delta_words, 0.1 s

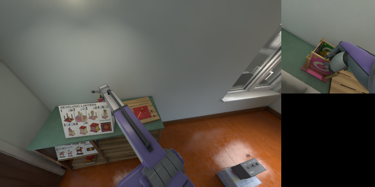R -368 651 696, -21 98 -6, -19 2 98, 1, tips 16 39 122, 24 54 121, 7 54 123, -8 30 70, -17 31 63. Base. Camera 860, 0 65 76, 100 0 0

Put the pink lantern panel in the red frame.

R down 34 tipaway 0 close 1t501506497i499497499m500497498r500500500l501500501
